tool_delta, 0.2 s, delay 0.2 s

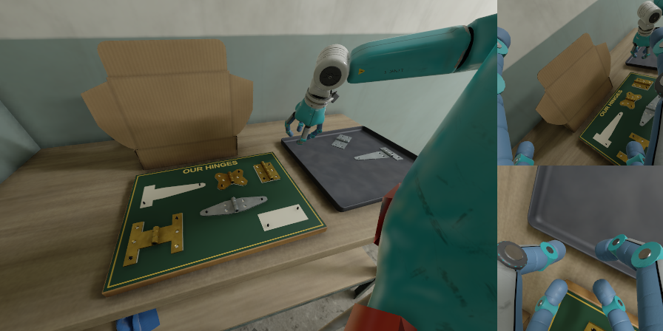R 159 275 506, -8 94 34, -16 33 -93, 36, tips 0 -25 123, 25 0 123, 0 25 123, -25 0 123. L -278 -100 60, 42 17 89, 87 -37 -34, 126, tips 0 73 123, 73 0 123, 0 -73 123, -73 0 123. Base. Head -47 38. Camera 360, 0 62 79, 100 0 0

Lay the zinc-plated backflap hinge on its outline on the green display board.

R579443512502508483499t500500500i500500500m500500500r500500500 L500500500
